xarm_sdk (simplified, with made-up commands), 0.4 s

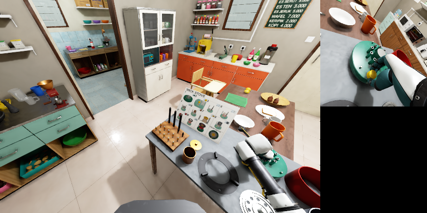R 373 -552 97, 0 0 -100, 20 -98 0, 22, tips 15 28 124, 24 65 125, 6 64 125, -10 42 56, -22 42 51. Base. Head -1 39. Camera 79 -7 727, 77 -1 -63, -2 -100 0
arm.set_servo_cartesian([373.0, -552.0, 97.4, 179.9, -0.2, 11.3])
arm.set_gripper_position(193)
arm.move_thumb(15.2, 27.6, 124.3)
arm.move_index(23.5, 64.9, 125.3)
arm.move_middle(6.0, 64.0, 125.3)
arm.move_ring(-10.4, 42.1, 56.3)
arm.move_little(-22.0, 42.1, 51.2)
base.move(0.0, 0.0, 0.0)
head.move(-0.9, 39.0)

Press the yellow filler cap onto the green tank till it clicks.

arm.set_servo_cartesian([341.3, -575.4, 103.6, 180.0, 0.1, -5.9])
arm.set_gripper_position(61)
arm.move_thumb(16.2, 39.1, 121.4)
arm.move_index(22.6, 58.4, 123.5)
arm.move_middle(6.0, 58.3, 123.3)
arm.move_ring(-10.6, 42.3, 56.2)
arm.move_little(-21.3, 41.3, 51.7)
base.move(-0.2, 0.0, 0.0)
